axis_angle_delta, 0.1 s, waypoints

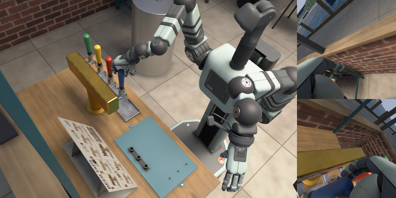R 468 -310 377, -1 0 -100, 49 -87 0, 39, tips 13 14 104, 20 66 105, 5 65 105, -8 34 52. L 499 304 541, 1 0 -100, -66 -75 0, 81, tips 13 10 103, 18 -89 104, 3 -89 105, -11 -90 102. Base. Camera 862 337 1237, -39 -43 -81, -80 60 7

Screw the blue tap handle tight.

right position: 0.0 -0.1 0.0; rotation: 0.02 0.00 1.00 22.8; gripper: 3.9; thumb: 0.0 -0.1 0.0; index: 0.0 -0.1 0.0; middle: 0.0 0.0 0.0; ring: 0.0 0.0 0.3
left position: -0.1 -0.2 0.1; rotation: 0.63 -0.19 -0.75 0.3
base: 0.0 0.0 0.0
